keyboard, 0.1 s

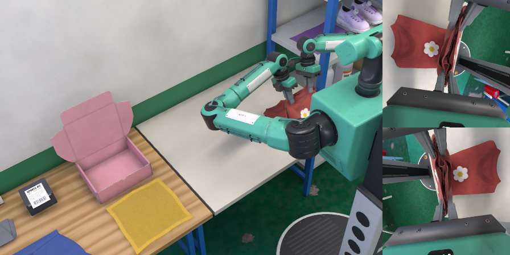R 426 1257 1528, 7 94 -35, -54 32 77, 8. L 330 1259 1463, 30 93 -20, 54 -34 -77, 9. Base. Camera 2243, -6 69 73, 100 9 0

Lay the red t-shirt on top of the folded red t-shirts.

R> a3 f3 w5 k1 l1 L> a3 f3 w5 k1 l1 x4
